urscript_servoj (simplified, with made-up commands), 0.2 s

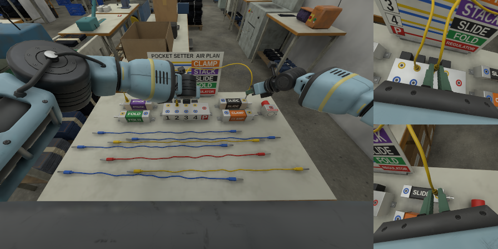R joints 108 47 -98 71 85 -36 8, 720 -330 914, 62 23 -75, 34 -94 0, 12. L joints 122 2 -121 72 61 -53 90, 678 -1 918, 67 -1 -74, 0 -100 1, 11. Torso joints 432. Base. Head 0 52. Camera 175 0 1335, 61 0 -79, 0 -100 0
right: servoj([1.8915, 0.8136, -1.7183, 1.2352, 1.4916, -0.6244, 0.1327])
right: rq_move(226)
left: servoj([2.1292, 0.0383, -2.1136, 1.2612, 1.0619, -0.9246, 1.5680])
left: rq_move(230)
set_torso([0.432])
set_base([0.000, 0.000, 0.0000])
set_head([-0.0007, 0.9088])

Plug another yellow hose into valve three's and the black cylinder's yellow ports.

right: servoj([1.8752, 0.8169, -1.7130, 1.2369, 1.4882, -0.5971, 0.1340])
right: rq_move(255)
left: servoj([2.1154, 0.0427, -2.1230, 1.2662, 1.0245, -0.9171, 1.5956])
left: rq_move(255)
